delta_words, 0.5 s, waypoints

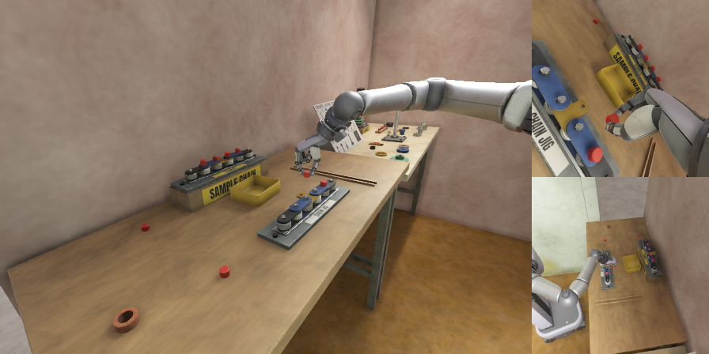R 101 246 631, 0 100 1, -91 -1 42, 6, tips 13 25 104, 13 51 106, 5 37 53, -8 35 47. Base. Camera 340, -2 38 93, 100 6 0

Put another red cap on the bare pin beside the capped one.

R right 17 down 9 near 40 tipaway 0 close 6t501512496i502488496r500500500 B500500500
